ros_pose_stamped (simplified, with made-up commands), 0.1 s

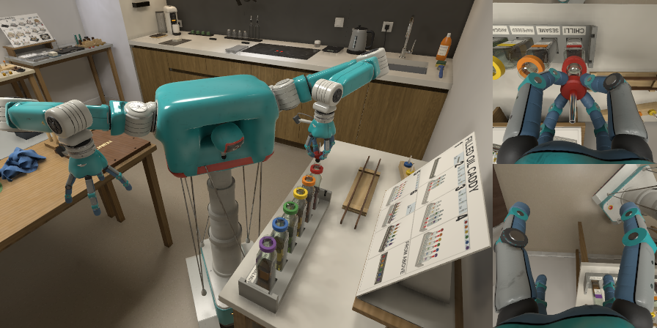R 331 -393 1140, 0 0 -100, 0 100 0, 126, tips 0 -73 123, 72 0 123, 0 72 123, -72 0 123. L 298 282 1098, 0 1 -100, -100 5 0, 26, tips 0 18 123, 20 0 122, 0 -22 123, -19 0 122. Base. Camera 1010 -206 1627, -78 25 -57, 32 95 -2
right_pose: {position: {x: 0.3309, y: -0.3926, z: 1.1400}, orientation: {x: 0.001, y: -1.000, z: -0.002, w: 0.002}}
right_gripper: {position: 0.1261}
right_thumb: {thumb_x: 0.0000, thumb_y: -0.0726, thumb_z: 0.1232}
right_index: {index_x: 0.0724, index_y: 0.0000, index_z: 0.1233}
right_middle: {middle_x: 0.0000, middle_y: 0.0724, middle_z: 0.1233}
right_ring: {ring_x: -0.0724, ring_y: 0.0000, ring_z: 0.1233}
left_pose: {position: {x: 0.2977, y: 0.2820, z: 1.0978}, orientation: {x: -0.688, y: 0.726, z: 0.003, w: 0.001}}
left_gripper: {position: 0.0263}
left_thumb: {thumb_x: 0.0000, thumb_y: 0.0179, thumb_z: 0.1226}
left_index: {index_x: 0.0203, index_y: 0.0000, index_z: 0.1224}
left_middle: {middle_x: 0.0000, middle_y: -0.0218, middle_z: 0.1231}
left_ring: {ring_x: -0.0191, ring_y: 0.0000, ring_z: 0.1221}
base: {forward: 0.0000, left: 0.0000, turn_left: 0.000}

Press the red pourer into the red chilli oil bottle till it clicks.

right_pose: {position: {x: 0.3311, y: -0.3928, z: 1.1399}, orientation: {x: 0.000, y: -1.000, z: -0.002, w: 0.002}}
right_thumb: {thumb_x: 0.0000, thumb_y: -0.0725, thumb_z: 0.1232}
right_index: {index_x: 0.0723, index_y: 0.0000, index_z: 0.1233}
right_middle: {middle_x: 0.0000, middle_y: 0.0723, middle_z: 0.1233}
right_ring: {ring_x: -0.0723, ring_y: 0.0000, ring_z: 0.1233}
left_pose: {position: {x: 0.2978, y: 0.2812, z: 1.0977}, orientation: {x: -0.688, y: 0.726, z: 0.003, w: 0.001}}
left_gripper: {position: 0.0116}
left_thumb: {thumb_x: 0.0000, thumb_y: -0.0062, thumb_z: 0.1081}
left_index: {index_x: -0.0125, index_y: 0.0000, index_z: 0.1002}
left_middle: {middle_x: 0.0000, middle_y: 0.0136, middle_z: 0.0996}
left_ring: {ring_x: 0.0118, ring_y: 0.0000, ring_z: 0.1021}
base: {forward: 0.0000, left: 0.0000, turn_left: -0.001}
